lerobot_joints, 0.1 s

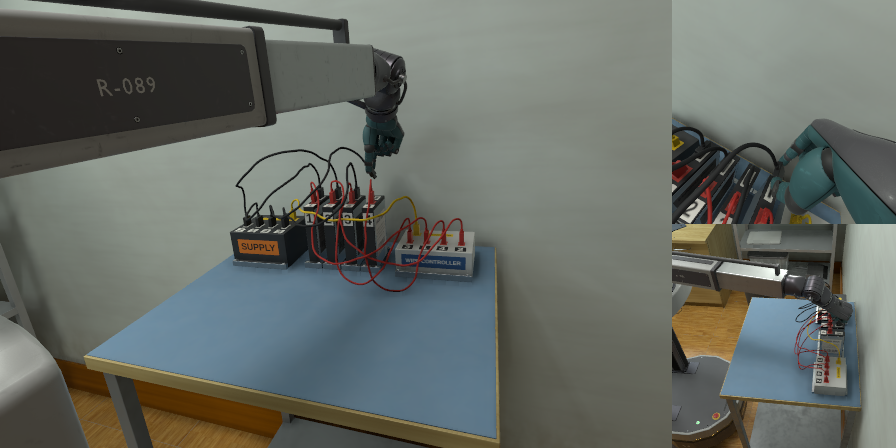R joints 12 91 238 21 -58 -12, 863 -88 222, 0 25 -97, 100 -2 -1, 2, tips 14 32 121, 15 66 123, 7 33 70, -8 28 64, -17 31 56. Torso joints 700. Base. Camera 3 -329 386, 88 35 -31, 34 -94 -9
{"j1.pos": 12.1, "j2.pos": 91.0, "j3.pos": 238.0, "j4.pos": 21.1, "j5.pos": -57.8, "j6.pos": -11.9, "grip.pos": 2, "thumb_x.pos": 14.1, "thumb_y.pos": 32.4, "thumb_z.pos": 120.9, "index_x.pos": 15.2, "index_y.pos": 65.7, "index_z.pos": 122.6, "middle_x.pos": 6.9, "middle_y.pos": 32.7, "middle_z.pos": 69.9, "ring_x.pos": -8.3, "ring_y.pos": 28.3, "ring_z.pos": 63.6, "little_x.pos": -17.3, "little_y.pos": 31.0, "little_z.pos": 55.9, "t1.pos": 700.2, "forward.pos": 0.0, "left.pos": 0.0, "turn_left.pos": 0.0}

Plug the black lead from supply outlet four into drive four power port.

{"j1.pos": 13.3, "j2.pos": 88.7, "j3.pos": 244.4, "j4.pos": 26.3, "j5.pos": -57.6, "j6.pos": -14.9, "grip.pos": 0, "thumb_x.pos": 17.1, "thumb_y.pos": 49.8, "thumb_z.pos": 114.0, "index_x.pos": 18.3, "index_y.pos": 46.3, "index_z.pos": 117.5, "middle_x.pos": 6.8, "middle_y.pos": 32.9, "middle_z.pos": 69.4, "ring_x.pos": -8.7, "ring_y.pos": 28.4, "ring_z.pos": 62.4, "little_x.pos": -16.6, "little_y.pos": 31.2, "little_z.pos": 57.0, "t1.pos": 700.2, "forward.pos": -0.1, "left.pos": 0.0, "turn_left.pos": 0.0}
